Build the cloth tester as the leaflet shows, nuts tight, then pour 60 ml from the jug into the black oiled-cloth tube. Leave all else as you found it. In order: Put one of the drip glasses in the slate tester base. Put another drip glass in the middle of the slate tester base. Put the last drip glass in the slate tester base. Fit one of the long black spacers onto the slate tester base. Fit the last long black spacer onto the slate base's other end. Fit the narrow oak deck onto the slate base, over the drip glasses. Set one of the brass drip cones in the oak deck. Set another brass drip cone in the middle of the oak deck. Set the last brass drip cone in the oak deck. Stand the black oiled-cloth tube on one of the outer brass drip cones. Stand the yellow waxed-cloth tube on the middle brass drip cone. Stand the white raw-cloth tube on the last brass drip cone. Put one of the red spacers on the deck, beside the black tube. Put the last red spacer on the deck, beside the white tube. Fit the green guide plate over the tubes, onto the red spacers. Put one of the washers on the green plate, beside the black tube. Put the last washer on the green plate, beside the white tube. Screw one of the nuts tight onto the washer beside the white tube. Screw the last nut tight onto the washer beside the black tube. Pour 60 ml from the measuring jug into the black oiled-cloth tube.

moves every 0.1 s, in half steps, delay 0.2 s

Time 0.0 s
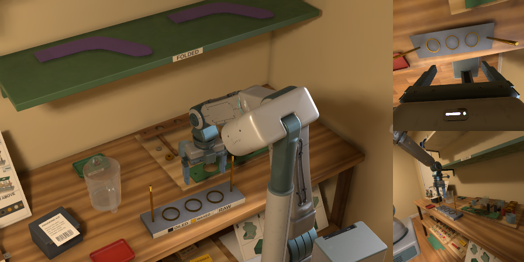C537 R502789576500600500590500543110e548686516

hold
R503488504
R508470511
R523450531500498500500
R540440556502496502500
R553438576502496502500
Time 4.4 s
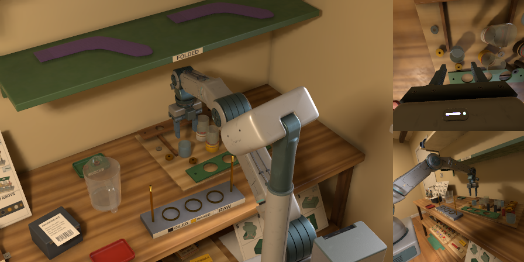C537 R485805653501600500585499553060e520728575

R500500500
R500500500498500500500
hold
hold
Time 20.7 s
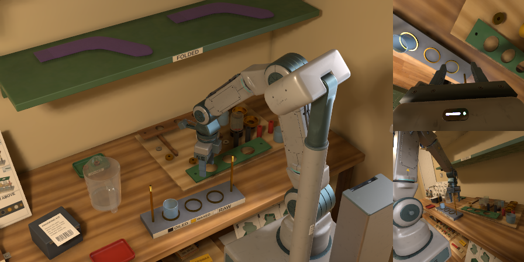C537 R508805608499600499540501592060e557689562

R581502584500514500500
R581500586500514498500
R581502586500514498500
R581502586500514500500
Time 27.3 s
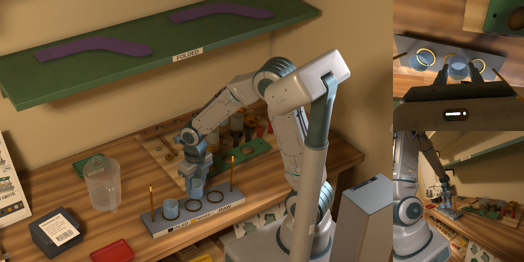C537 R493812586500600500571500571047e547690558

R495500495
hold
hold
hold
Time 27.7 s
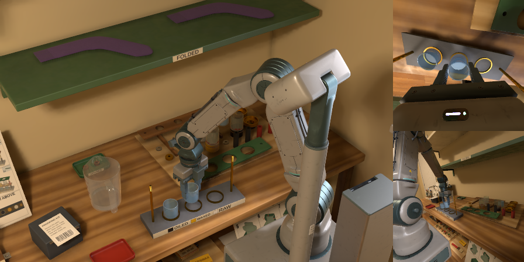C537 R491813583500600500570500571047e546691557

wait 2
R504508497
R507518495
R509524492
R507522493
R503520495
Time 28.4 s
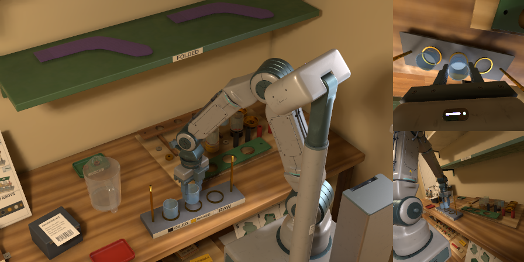C537 R492814583500600500570500571047e545691557

R500516500
R500514500
R502510500
R500506500
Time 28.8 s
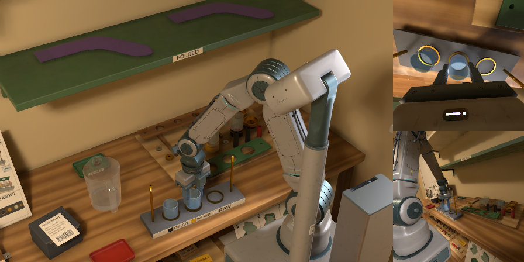C537 R492819582500600500570500571047e542692558

hold
hold
hold
hold
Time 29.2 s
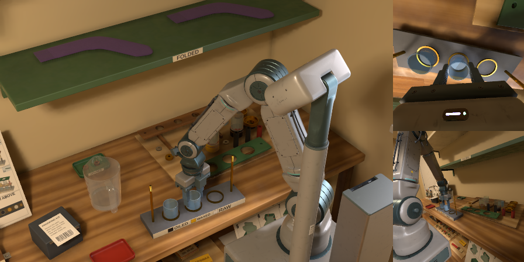C537 R492820582500600500570500571047e542693559

R500500500500500500510
hold
hold
hold
hold
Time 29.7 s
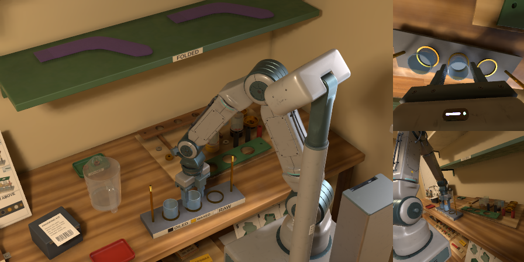C537 R492820582500600500570500571057e542693559

hold
R502480500
R502458502
R508436509
R520432523
R540446548
R563468571
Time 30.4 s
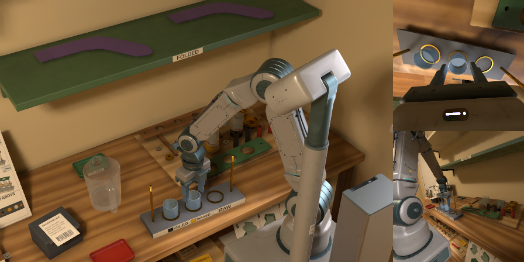C537 R493813583500600500570500571057e547690556

R575486585
R578494590500498500500
R580498592
R579500594
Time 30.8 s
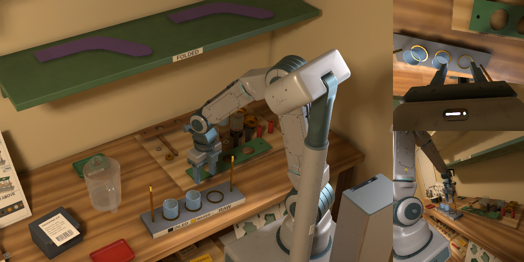C537 R504805595500600500570500571057e556688555

R577502595
R577502595502498498503
R575502595
R575502595
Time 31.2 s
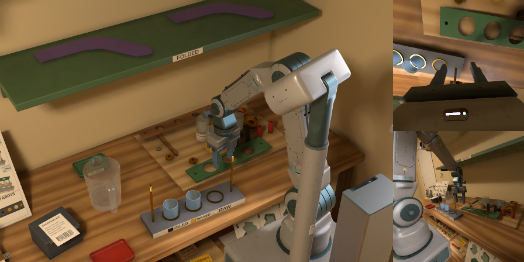C537 R519805614500600499570501572057e559688561

R573502597500500500500
R571500598
R567500600
R565502601502498500500e496528561
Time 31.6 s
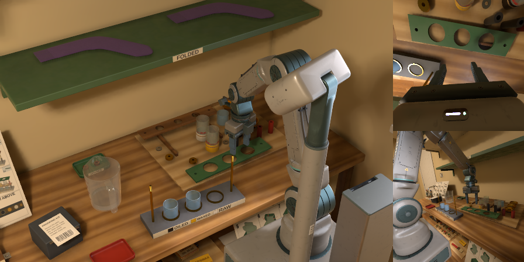C537 R536805635500600500569500572060e559692573

R562502603
R558502604
R553502609
R547502612500500500500
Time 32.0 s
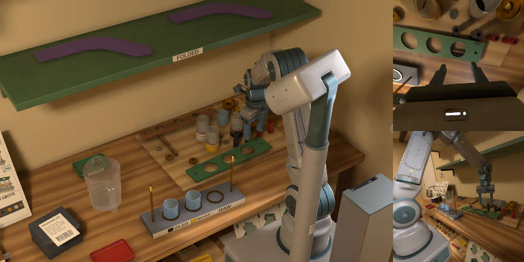C537 R549805656500600500568500573060e559698586

R535502614500498500500
R521502616
R495504614
R468504609
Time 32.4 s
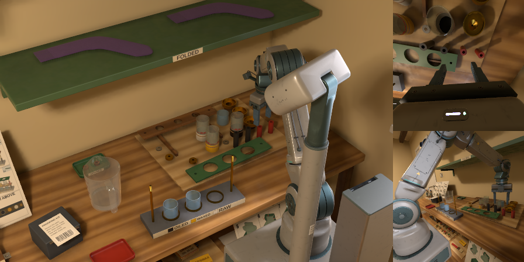C537 R557805678500600499568501574060e561709603

R432504590502498500500
R408502570
R388506543
R385510525
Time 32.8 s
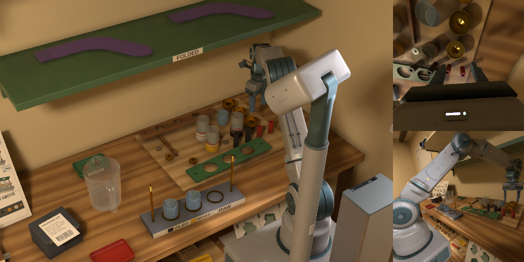C537 R552806697500600499567500574060e558721614

R392520512
R410526505
R439530500500498502500
R467526497
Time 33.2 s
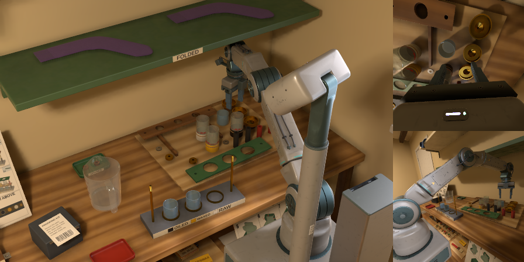C537 R527809703501600500567500574060e547736620

R489516498
hold
hold
hold
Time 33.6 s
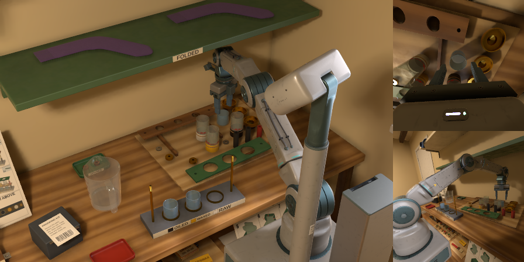C537 R521813703500600500566500575060e545738620

hold
R498514500
R498528500
R498542500
R500544500
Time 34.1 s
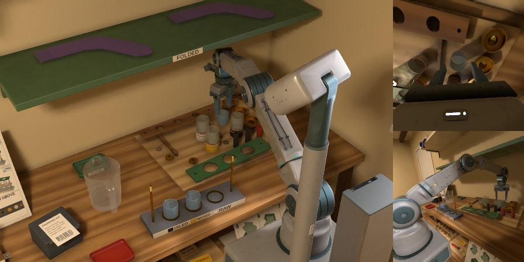C537 R521816703500600500566500575060e545739620

R500536498
R500526498
R500512500
hold
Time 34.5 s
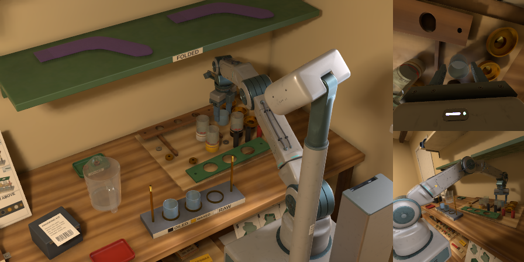C537 R521823703500600500566500575060e544741621

hold
R500498500500500500484
hold
R500500500
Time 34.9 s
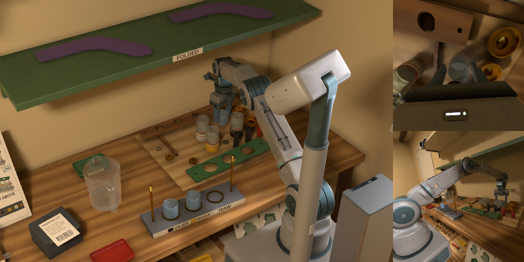C537 R521824703500600500566500575060e544742622

hold
hold
R500500500500500500495
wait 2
R502482500
R508460501
R533438501502498500500
R559430500500496500500
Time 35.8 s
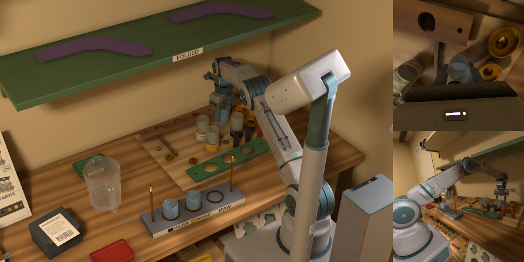C537 R521823703500600500566500575048e544741621

R586436496500494500500
R602452489500492498500
R603466471500492498500
R595470452500492500500
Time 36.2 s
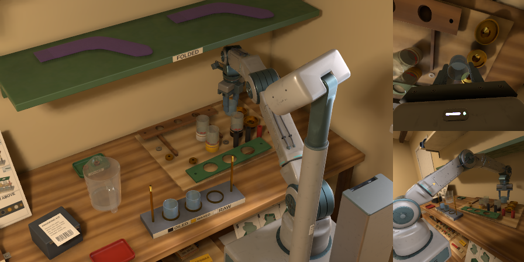C537 R531810703500600500564500577048e550733619

R569474426500492500500e526418439
R541476404500492500500
R504482392498492498500
R484484389498492498500
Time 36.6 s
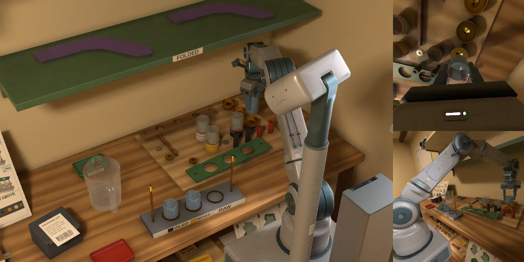C537 R550804694500600501560500580048e559718611

R468490392498492500500
R456494392500492500500
R450500395500492500500
R444504398498490500500
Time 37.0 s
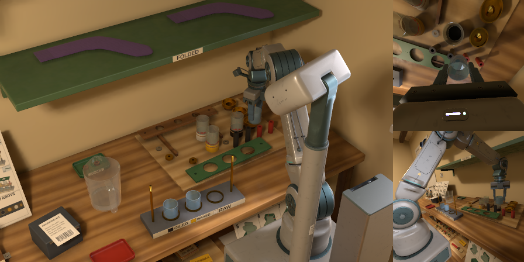C537 R547801670500600500555500584048e559701590

R443510400498492500500
R443512400500492500500
R443514400500492500500
R441514402498490500500
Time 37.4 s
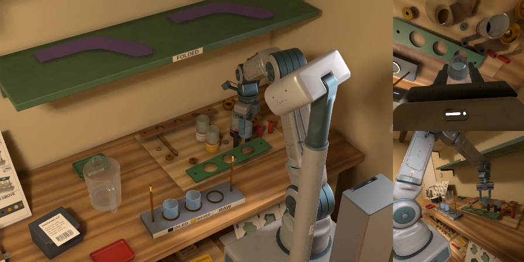C537 R538802651500600500550500587048e558696581

R441516404498492500500
R441516402500492500500
R443514400500492500500
R445514400500492500500
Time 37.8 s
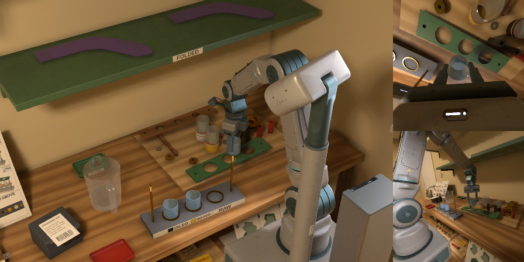C537 R525806629500600500545500590048e557691568

R449516399498492500500
R455516398498492500500
R462514405500492500500
R472512416500492500500
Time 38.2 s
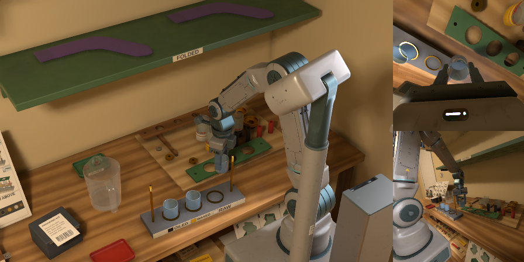C537 R515809612500600501540499592048e556690563

R484514440
R492512463
R497508484
hold
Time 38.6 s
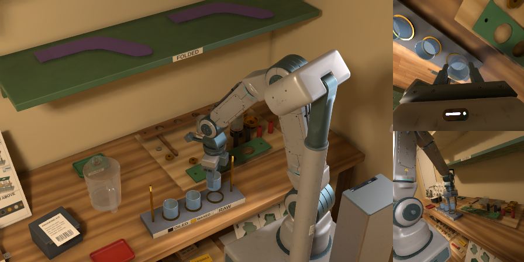C537 R509812595500600501535499593048e556688557

hold
hold
R500498500500498500500
hold
hold
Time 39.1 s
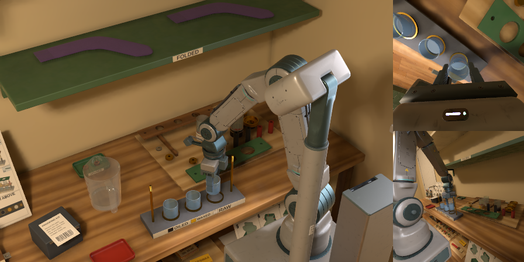C537 R509813593500600500536500593048e555689557

hold
R504510499
R510520496
R510526496
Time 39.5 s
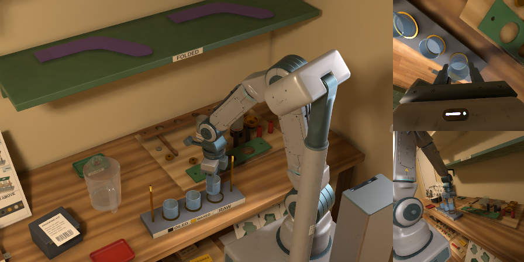C537 R509812593500600500535500594048e555688557

R508524497
R504520497
R502518500
R500514500
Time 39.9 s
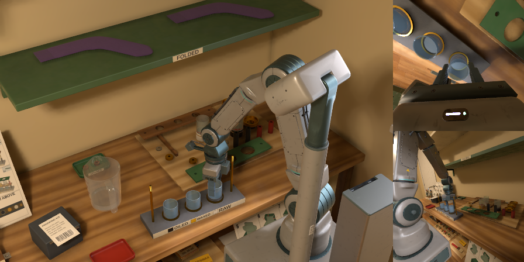C537 R511818592500600500535500594048e553690559

R500510500
R500506500
hold
hold
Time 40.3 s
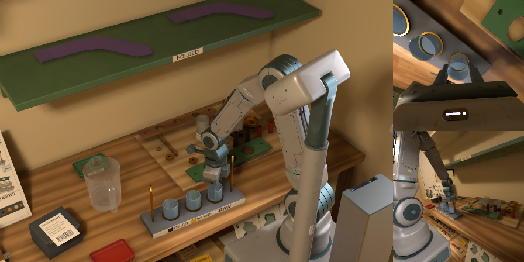C537 R510820592500600500535500594048e551690560

hold
hold
R500500500
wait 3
R500500500500500500510
hold
hold
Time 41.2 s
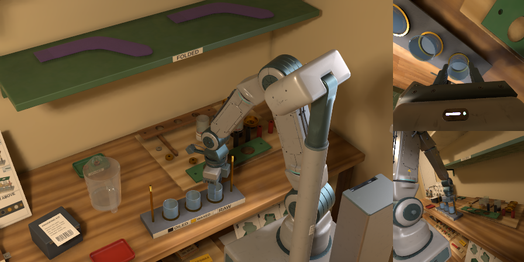C537 R510820592500600500535500594048e551690560

hold
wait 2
R500482500
R500462502
R499440508498500500500
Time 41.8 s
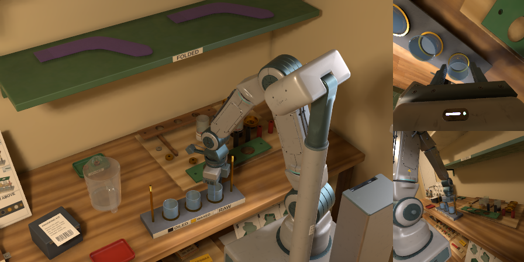C537 R510820592500600500535500594058e551690560

R497434521498498498500
R494444552497492492500
R493464580496488487500
R497482602495486483500
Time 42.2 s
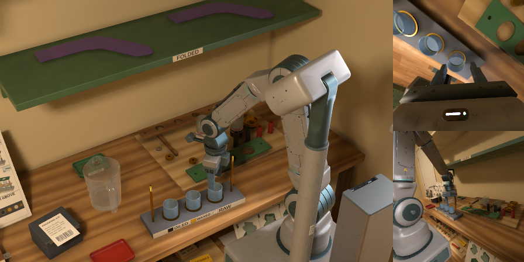C537 R510807596502600499533500595058e558688556

R502492609495486483475
R511496612497484482500
R517498613497484482500
R525498611497484482500
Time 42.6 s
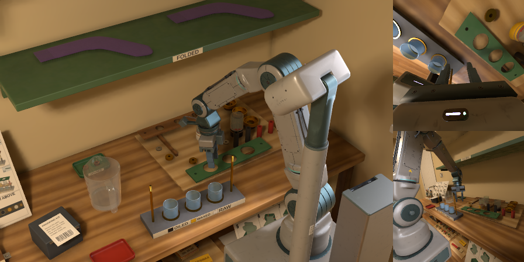C537 R510804617514599497523500597033e549693568

R535498610497484482500
R542498607499484482500
R550500603499484482500
R555500600499484482500
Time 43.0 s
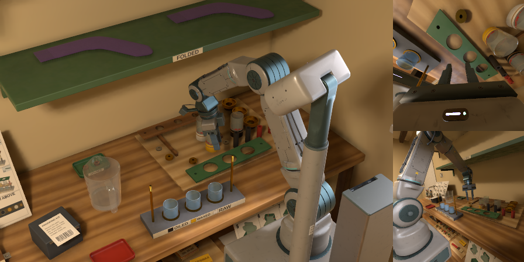C537 R515804637525597496513501599033e545698578

R561502597499484482500
R561506585501486484500
R554512568502488488500
R536518543503492491500
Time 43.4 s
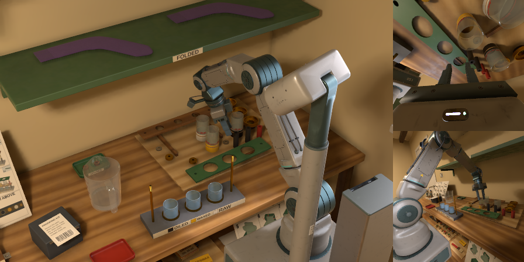C537 R528804659538592499501501600033e542708592

R520522521
R505516507502498498500
R502506502
hold
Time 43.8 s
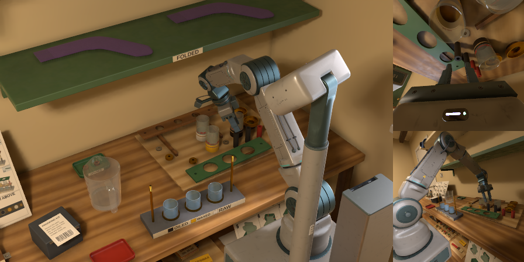C537 R533808665542591501498500600033e542710596

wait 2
R500514500
R500530500
R500544500
R500546500498500500500
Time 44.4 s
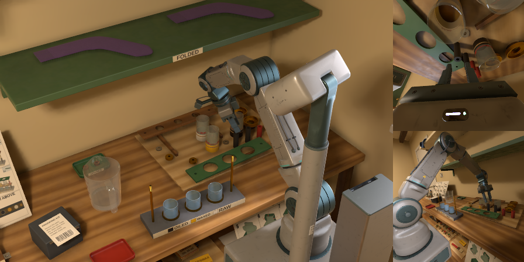C537 R533809665542591502497499600033e541711596

R502538500
R502526500
hold
R500504500
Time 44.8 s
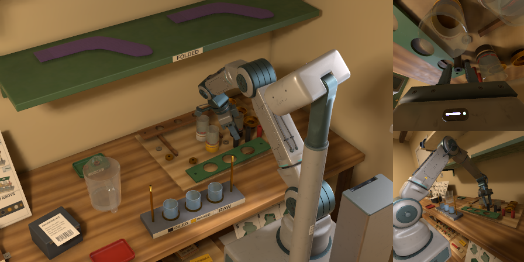C537 R533818665542591501497500600033e539715600

hold
R500500500500500500482
hold
hold
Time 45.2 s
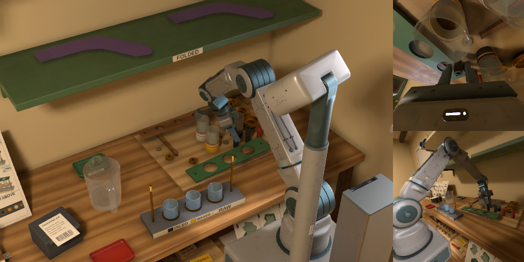C537 R533819665542591501497500600030e539715600

hold
R500500500500500500494
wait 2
R500480500
R498460498
R487440484
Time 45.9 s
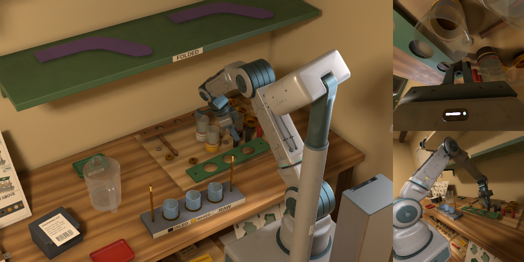C537 R533818665542591501498501600018e539715599

R476438465
R456442442500498500500
R443452424
R435460416500498500500
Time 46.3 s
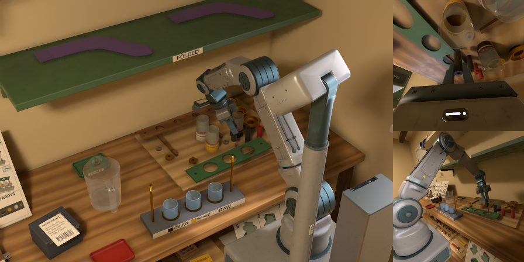C537 R530807660542591501497500600018e541710595

R435464414500498500500
R435466412
R435466412
R433466412500498500500
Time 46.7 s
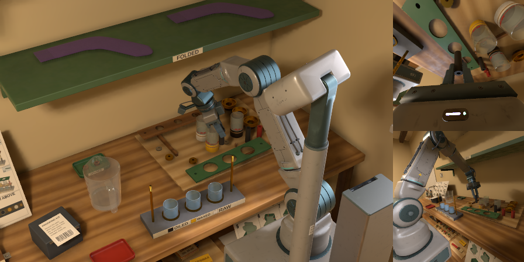C537 R517799644542591502495500600018e540703584

R435466414
R435466414498498500500
R435466412498498500500
R433466414
